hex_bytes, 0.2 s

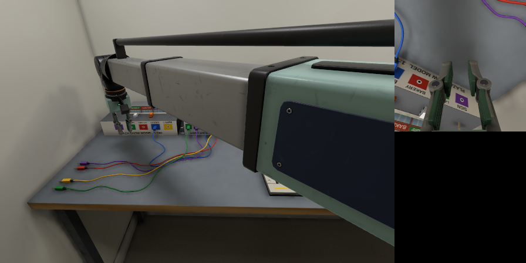R -287 327 617, -4 100 6, -82 0 -57, 22. Base. Camera 421, -2 49 87, 100 3 0

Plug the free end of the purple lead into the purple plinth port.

7ED9408007E1800638C55800800800
